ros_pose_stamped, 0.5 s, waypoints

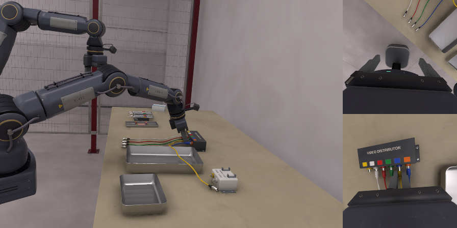R 775 -248 39, 41 -5 -91, -55 -81 -20, 9. L 445 -16 269, 0 0 -100, 0 -100 0, 110. Camera -131 -1063 434, 68 69 -23, 72 -69 8
right_pose: {position: {x: 0.7749, y: -0.2477, z: 0.0387}, orientation: {x: -0.929, y: 0.305, z: -0.207, w: 0.039}}
right_gripper: {position: 0.0095}
left_pose: {position: {x: 0.4447, y: -0.0158, z: 0.2695}, orientation: {x: -1.000, y: 0.000, z: 0.001, w: 0.000}}
left_gripper: {position: 0.1100}

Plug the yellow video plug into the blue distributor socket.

right_pose: {position: {x: 0.7882, y: -0.2568, z: 0.0397}, orientation: {x: -0.928, y: 0.301, z: -0.216, w: 0.044}}
right_gripper: {position: 0.0003}
left_pose: {position: {x: 0.4456, y: -0.0158, z: 0.2691}, orientation: {x: -1.000, y: 0.000, z: 0.001, w: 0.001}}
